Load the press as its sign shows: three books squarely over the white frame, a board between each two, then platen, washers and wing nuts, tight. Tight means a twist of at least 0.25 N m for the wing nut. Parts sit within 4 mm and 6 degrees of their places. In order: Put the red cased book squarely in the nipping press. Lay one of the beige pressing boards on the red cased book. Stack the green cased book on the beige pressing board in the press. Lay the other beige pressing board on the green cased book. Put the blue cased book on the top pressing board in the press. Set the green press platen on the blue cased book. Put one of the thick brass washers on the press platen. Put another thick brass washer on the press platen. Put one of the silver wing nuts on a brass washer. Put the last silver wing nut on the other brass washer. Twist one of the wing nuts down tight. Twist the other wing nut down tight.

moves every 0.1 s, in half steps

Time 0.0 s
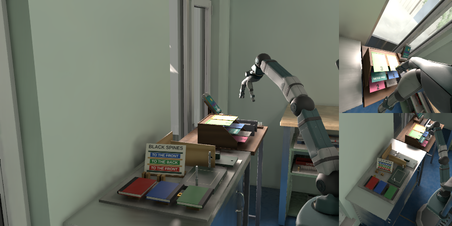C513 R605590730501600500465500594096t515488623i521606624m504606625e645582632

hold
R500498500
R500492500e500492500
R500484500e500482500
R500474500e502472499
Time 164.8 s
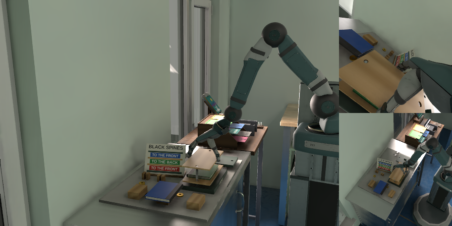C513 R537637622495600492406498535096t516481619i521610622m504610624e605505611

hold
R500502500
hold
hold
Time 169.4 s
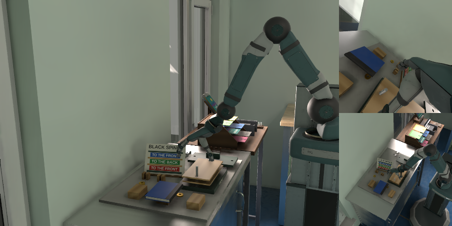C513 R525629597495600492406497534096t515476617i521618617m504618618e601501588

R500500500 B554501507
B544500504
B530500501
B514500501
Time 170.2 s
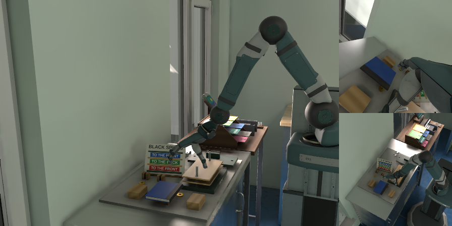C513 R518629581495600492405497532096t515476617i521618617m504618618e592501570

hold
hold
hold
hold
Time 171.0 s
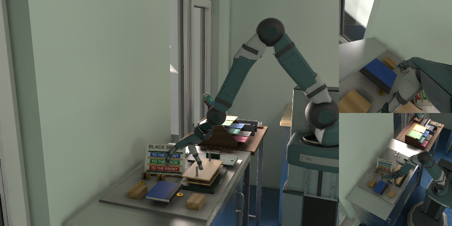C513 R513630580494599491405498532096t515479619i521613621m504613622e590503570

R422524484494502502500t500503501m500497502
R418526484493502503500m500498501
R425526485494502502500
R448528489494502502500t500502501
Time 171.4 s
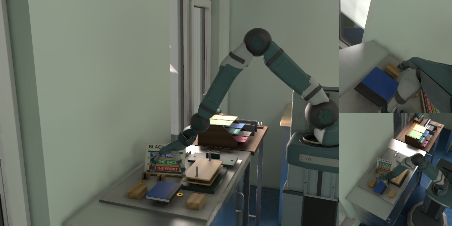C513 R497635577493599487406498534096t515482620i521610622m504611623e579511570

R476530495
R493520499
hold
hold
hold
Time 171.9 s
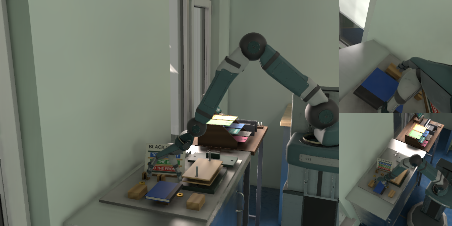C513 R495639576493599486406498535096t515483620i521610622m504611623e575515570

hold
R501514502
R501530502501500502500
R501546502
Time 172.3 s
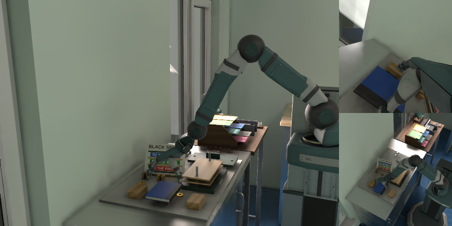C513 R495643577492599486406497535096t515483620i521610622m504611623e574516570

R501552502
R501546502
R499536503
R500526500
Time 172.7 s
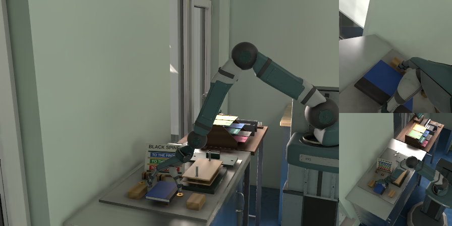C513 R495652577492599486406497535096t515483620i521610622m504611623e569523571

R500520500
R500510500
hold
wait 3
Rt500504502i500495502m500494502
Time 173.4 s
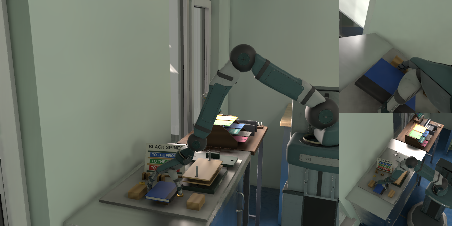C513 R495653577492599486406497535096t515483620i521610622m504611623e567525571

hold
Rt500504502i500496502
Rt500503502i500498502m500496501
Rt500499499i500503499m500494500
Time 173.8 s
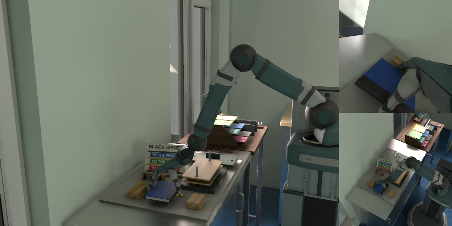C513 R495653577492599486406497535096t515486622i521607624m504605625e567525571

Ri500502499
Rt500509502i500496501m500498500
Rt501524506i500489503m500496501
Rt501536507i499482504m500492501
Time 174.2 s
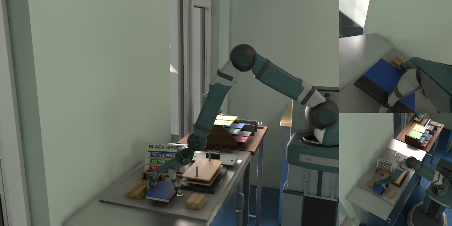C513 R495653577492599486406497535096t515485621i521606624m504604625e567524571

R500504500t501537506i499480504m500489501
R500496500
R502480499
R508458493
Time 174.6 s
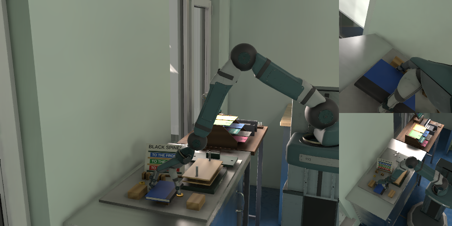C513 R495652577492599486406497535096t515489623i521603625m504603625e568523571

R521438483498500501500m500488500
R534428471498498501500t500528502i500491501m501479500
R545424462496498501500t500525501i500498500m501475500
R548426459496498501500t499525501
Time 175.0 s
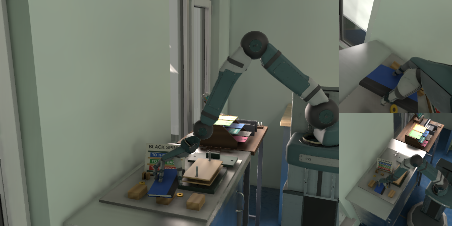C513 R501638572491598485406497534078t516502627i520581629m503608625e578511568

R544434460496498501500i500503500m502474500
R536446466497496499500
R524460475
R516476485
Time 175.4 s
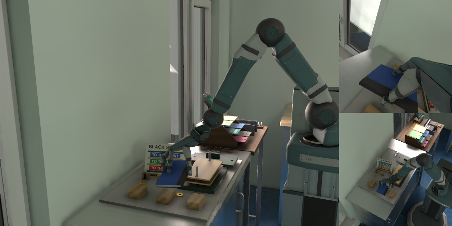C513 R509627565491598483405497532079t516502627i521583629m503608625e589502564

R506490493498500501500
hold
Rt498525501i500499500
hold
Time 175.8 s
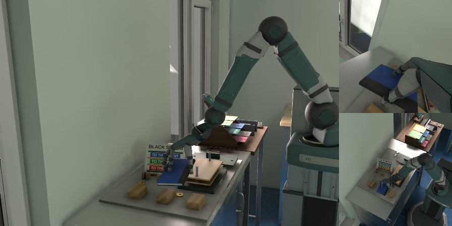C513 R510626564491598482405497532079t516502627i521584629m503608625e591501564

hold
B497500500
B490500499
B478500497
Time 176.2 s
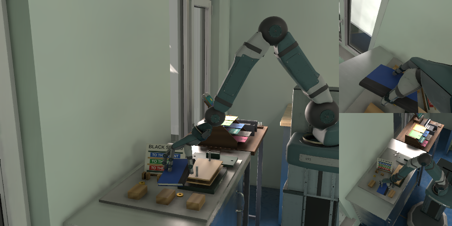C513 R510626565491598482405497532079t515502627i521583629m503608625e591501565

B466500496
B455500494
B446500493
B439501492
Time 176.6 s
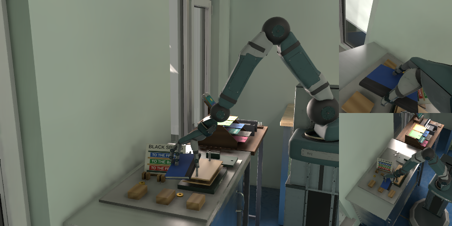C513 R518626583491598482406497534079t515502627i521583629m503608625e599501581

B434501492
B432501492
Rt498524500m502473500 B431500493
B432500493
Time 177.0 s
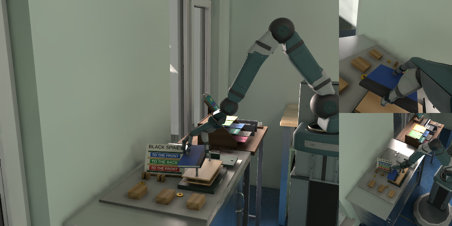C513 R531626611490598482407497536079t515502627i521583629m503608625e611501607

B434500492
B440501491
B448500493
Rt500525501i499500500 B458500496
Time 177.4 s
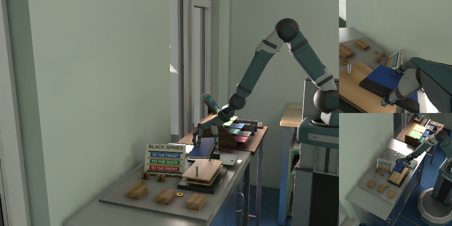C513 R543625636490598483408497538079t514502626i521583629m504608625e623501630

B468500497
B480500496
hold
hold
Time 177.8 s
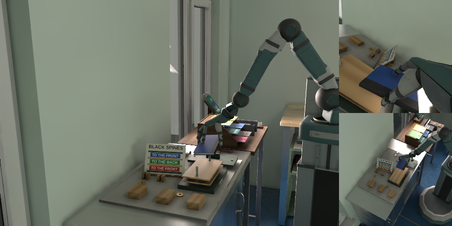C513 R547625645490598483408497539079t514502626i520583629m504608625e628501639

hold
hold
Rt501524501m502472501
hold
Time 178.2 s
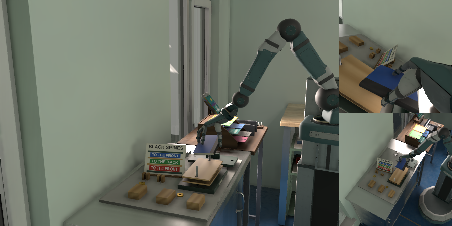C513 R547626645490598483408497539079t514502626i520583629m504608625e627501639

hold
hold
hold
hold
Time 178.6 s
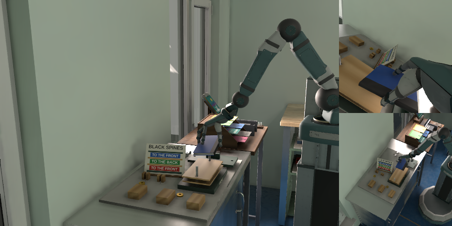C513 R547626645490598483408497539079t515501626i520583629m504607626e627501639

hold
R496502482499500507500
R488506461496498515500
R480510436492496524500
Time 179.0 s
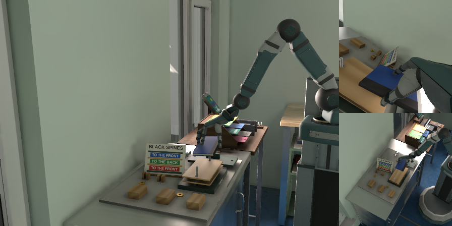C513 R546626641485597482408493538079t515501626i520583629m504607626e626502638

R475514421489496528500
R474516415485496529500
R475518421485496529500
R482524444488496521500
